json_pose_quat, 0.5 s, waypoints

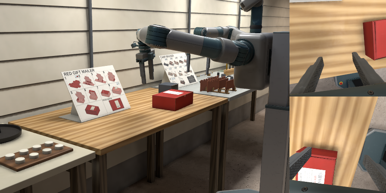R 486 -191 211, 3 1 -100, -100 -2 -3, 128. L 563 295 213, 0 -17 -98, 2 -98 17, 71. Base. Camera -546 1949 534, 55 -81 -21, -83 -56 0
{"right": {"position": [0.486, -0.191, 0.211], "rotation": [0.014, -0.714, 0.699, -0.010], "gripper": 0.128}, "left": {"position": [0.563, 0.295, 0.213], "rotation": [0.087, 0.996, 0.008, -0.001], "gripper": 0.071}, "base": [0.000, 0.000, 0.000]}

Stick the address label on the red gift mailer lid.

{"right": {"position": [0.485, -0.195, 0.213], "rotation": [0.010, -0.719, 0.695, -0.012]}, "left": {"position": [0.564, 0.296, 0.212]}}
